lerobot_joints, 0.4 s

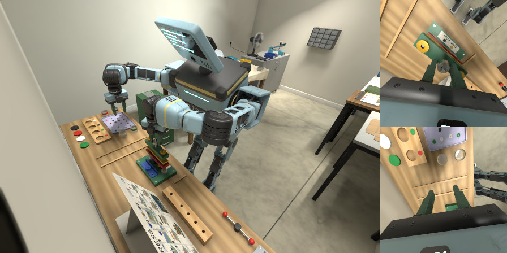R joints 108 68 -72 118 95 -104 -34, 414 -342 221, -1 -1 -100, -99 11 1, 46. L joints 123 11 -95 102 -80 84 113, 407 -23 188, -1 -1 -100, -39 92 -1, 34. Torso joints 443. Base. Camera 804 539 761, -62 -54 -58, -68 73 5
{"right_j1.pos": 108.0, "right_j2.pos": 68.2, "right_j3.pos": -71.9, "right_j4.pos": 118.0, "right_j5.pos": 95.5, "right_j6.pos": -104.0, "right_j7.pos": -33.8, "right_grip.pos": 42, "left_j1.pos": 123.4, "left_j2.pos": 11.0, "left_j3.pos": -95.5, "left_j4.pos": 102.0, "left_j5.pos": -79.7, "left_j6.pos": 83.8, "left_j7.pos": 113.0, "left_grip.pos": 31, "t1.pos": 443.0, "forward.pos": 0.0, "left.pos": 0.0, "turn_left.pos": 0.0}

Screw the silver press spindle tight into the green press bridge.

{"right_j1.pos": 108.1, "right_j2.pos": 68.2, "right_j3.pos": -71.8, "right_j4.pos": 118.0, "right_j5.pos": 95.5, "right_j6.pos": -104.0, "right_j7.pos": -33.7, "right_grip.pos": 42, "left_j1.pos": 126.5, "left_j2.pos": 10.5, "left_j3.pos": -98.7, "left_j4.pos": 101.6, "left_j5.pos": -76.8, "left_j6.pos": 80.9, "left_j7.pos": 157.3, "left_grip.pos": 31, "t1.pos": 442.7, "forward.pos": -0.1, "left.pos": 0.0, "turn_left.pos": 0.0}
